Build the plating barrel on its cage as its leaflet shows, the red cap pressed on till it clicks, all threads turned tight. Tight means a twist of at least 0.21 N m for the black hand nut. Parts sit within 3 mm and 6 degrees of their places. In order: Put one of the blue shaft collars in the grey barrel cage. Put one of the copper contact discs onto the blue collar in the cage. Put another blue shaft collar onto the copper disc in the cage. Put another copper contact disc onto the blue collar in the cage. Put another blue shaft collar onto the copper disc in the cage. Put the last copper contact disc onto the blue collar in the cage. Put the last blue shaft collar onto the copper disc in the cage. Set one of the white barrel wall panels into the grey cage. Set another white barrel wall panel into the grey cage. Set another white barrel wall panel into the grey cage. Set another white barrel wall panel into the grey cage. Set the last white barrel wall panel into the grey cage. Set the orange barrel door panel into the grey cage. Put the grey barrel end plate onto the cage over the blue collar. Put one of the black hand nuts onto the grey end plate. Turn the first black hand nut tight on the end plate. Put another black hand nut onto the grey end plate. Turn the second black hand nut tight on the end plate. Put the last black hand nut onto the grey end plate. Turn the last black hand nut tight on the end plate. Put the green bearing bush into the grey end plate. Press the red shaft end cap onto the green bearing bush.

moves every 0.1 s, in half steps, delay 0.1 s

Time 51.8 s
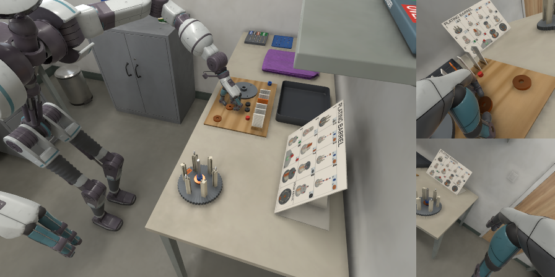C548 R413628297501600500597499475119t521486652i530630654m506630655e302647284 L527711501498600494421502562024t524473633i525411635m508445593e430605585

Lt500499500i500500499
Lt501494498i501506497m500500498
L499502499t501487495i502514494m500501496
L499490499t502481493i503520492
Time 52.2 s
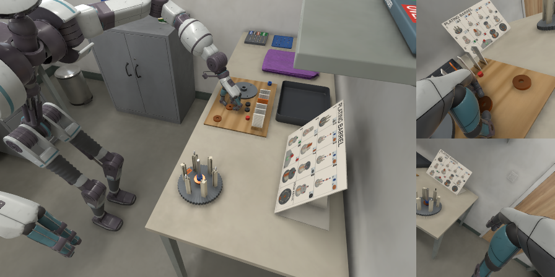C548 R413628297501600500597499475119t521486652i530630654m506630655e302647284 L527711501498600494422502562021t524471633i525413635m508446591e430605585

L500480500m501500496e497488503
L501482501t502479493i504520492m501500496
L500492500m500500496
Lm500500496
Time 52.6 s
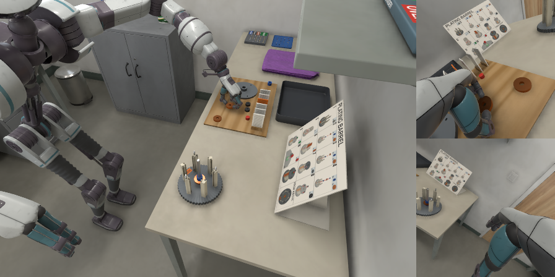C548 R413628297501600500597499475119t521486652i530630654m506630655e302647284 L526708501498600494422502562020t525471634i526413635m509446586e429603586

Lm500500496
L500494500
L500472500m500500496
L499448493
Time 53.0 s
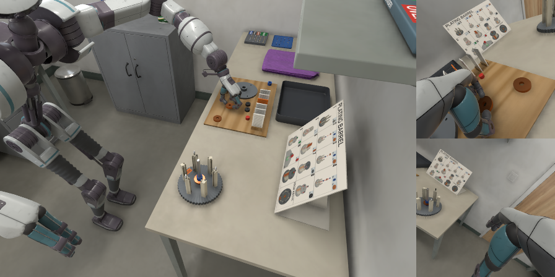C548 R413628297501600500597499475119t521486652i530630654m506630655e302647284 L526706501498600494422502562020t525470634i526413635m509446581e429603586

L490430462
L478428426501502501500m500498499e510466490
L471442397e527468473
L465460380500502500500e540474461
